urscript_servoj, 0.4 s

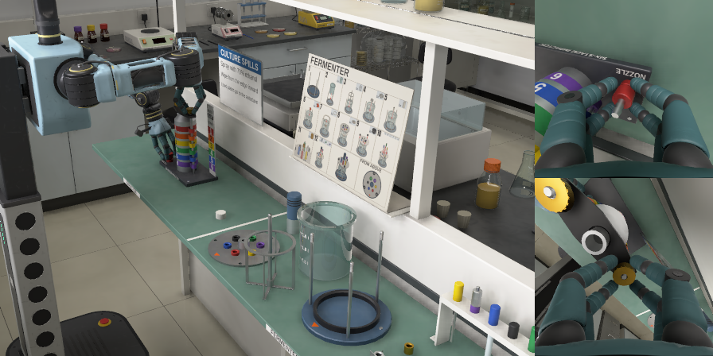R joints 94 12 -91 81 -86 91 -74, 480 12 250, 0 -1 -100, 81 -59 1, 14, tips 19 -15 131, 19 15 131, -19 15 131, -19 -15 131. L joints 67 55 -99 107 -113 48 154, 452 160 41, 19 -28 -94, -7 95 -30, 14, tips 18 15 131, 19 -15 131, -19 -15 131, -19 15 131. Torso joints 758. Base. Camera -371 -1920 925, 47 79 -41, 86 -51 0
servoj([1.6436, 0.2009, -1.5856, 1.4156, -1.5077, 1.5847, -1.2988]) # right
rq_move(224) # right
set_thumb([0.019, -0.015, 0.131]) # right
set_index([0.019, 0.015, 0.131]) # right
set_middle([-0.019, 0.015, 0.131]) # right
set_ring([-0.019, -0.015, 0.131]) # right
servoj([1.1713, 0.9515, -1.7259, 1.8691, -1.9769, 0.8435, 2.6952]) # left
rq_move(223) # left
set_thumb([0.018, 0.015, 0.131]) # left
set_index([0.019, -0.015, 0.131]) # left
set_middle([-0.019, -0.015, 0.131]) # left
set_ring([-0.019, 0.015, 0.131]) # left
set_torso([0.758])
set_base([0.000, 0.000, 0.0000])

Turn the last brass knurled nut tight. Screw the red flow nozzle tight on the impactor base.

servoj([1.6253, 0.2065, -1.5637, 1.4182, -1.5232, 1.5939, -2.3916]) # right
rq_move(223) # right
set_thumb([0.018, -0.015, 0.132]) # right
set_index([0.019, 0.016, 0.131]) # right
set_middle([-0.019, 0.016, 0.131]) # right
set_ring([-0.019, -0.016, 0.131]) # right
servoj([1.1702, 0.9512, -1.7236, 1.8701, -1.9759, 0.8465, 2.7211]) # left
set_thumb([0.018, 0.016, 0.131]) # left
set_index([0.019, -0.015, 0.132]) # left
set_middle([-0.019, -0.016, 0.131]) # left
set_base([0.000, 0.000, -0.0001])
